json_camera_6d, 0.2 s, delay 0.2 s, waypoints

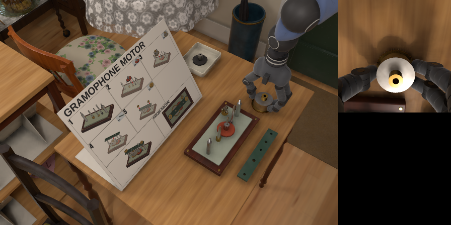R 308 -44 1064, 4 58 81, 80 47 -38, 50, tips 0 -37 177, 15 36 178, -15 35 178. Base. Camera 882, -4 -58 -81
{"arm": {"position": [0.308, -0.044, 1.064], "rotation": [0.602, -0.663, 0.445, 0.797, 0.472, -0.376], "gripper": 0.050, "thumb": [0.000, -0.037, 0.177], "index": [0.015, 0.036, 0.178], "middle": [-0.015, 0.035, 0.178]}, "base": [0.000, 0.000, 0.000]}

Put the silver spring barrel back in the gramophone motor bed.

{"arm": {"position": [0.307, -0.059, 1.045], "rotation": [0.602, -0.665, 0.442, 0.797, 0.467, -0.382], "gripper": 0.035, "thumb": [0.000, -0.021, 0.172], "index": [0.015, 0.024, 0.175], "middle": [-0.015, 0.024, 0.175]}, "base": [0.000, 0.000, 0.000]}
